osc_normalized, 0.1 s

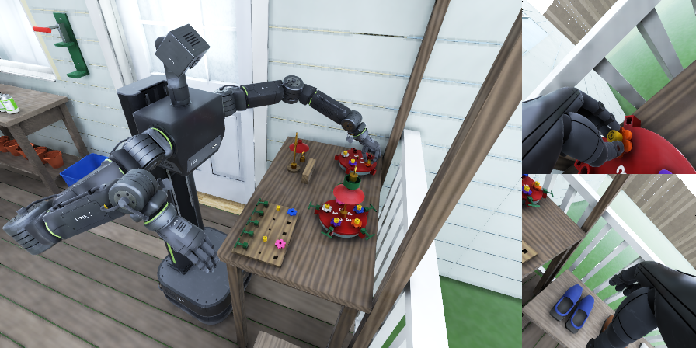R 402 -379 248, 0 0 -100, 99 17 0, 81, tips 13 -10 103, 18 89 104, 3 90 105, -11 90 102, -24 88 86. L 657 458 71, 8 2 -100, -99 -13 -8, 11, tips 12 -28 104, 19 -51 106, 5 -52 105, -8 -35 47, -18 -35 43. Base. Camera 711 -630 774, -38 68 -62, 88 48 0

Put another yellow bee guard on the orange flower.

[0.000, 0.000, 0.000, 0.000, 0.000, 0.000, -1.00, 0.000, 0.000, 0.000, 0.000, 0.000, 0.000, 0.000, 0.000, 0.000, 0.000, 0.000, 0.000, 0.000, 0.000, 0.000, 0.000, 0.000, 0.000, 0.000, 0.000, 0.000, 0.60, 0.000, 0.008, -0.001, -0.001, -0.010, -0.003, 0.000, -0.014, -0.002, 0.000, 0.000, 0.000, 0.000, 0.000, 0.000, 0.000, 0.000, 0.000]
